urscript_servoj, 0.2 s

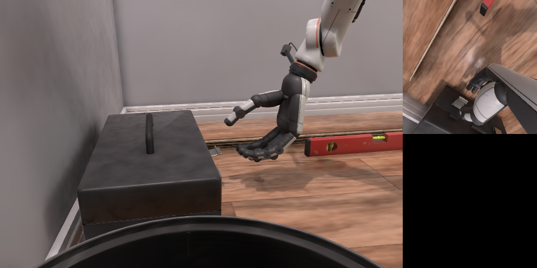R joints 28 90 59 44 43 46, 732 -161 130, 62 69 -38, -26 -28 -93, 56, tips 21 28 177, 30 105 178, 6 105 178, -18 106 173, -39 108 155. Torso joints 131. Camera 292 492 405, 62 -72 -33, -77 -64 -3
servoj([0.4941, 1.5660, 1.0233, 0.7697, 0.7588, 0.8019])
rq_move(150)
set_thumb([0.021, 0.028, 0.177])
set_index([0.030, 0.105, 0.178])
set_middle([0.006, 0.105, 0.178])
set_ring([-0.018, 0.106, 0.173])
set_little([-0.039, 0.108, 0.155])
set_torso([0.131])

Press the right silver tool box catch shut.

servoj([0.4923, 1.5636, 1.0249, 0.7687, 0.7579, 0.8053])
rq_move(152)
set_index([0.030, 0.105, 0.179])
set_middle([0.006, 0.106, 0.178])
set_little([-0.039, 0.109, 0.155])
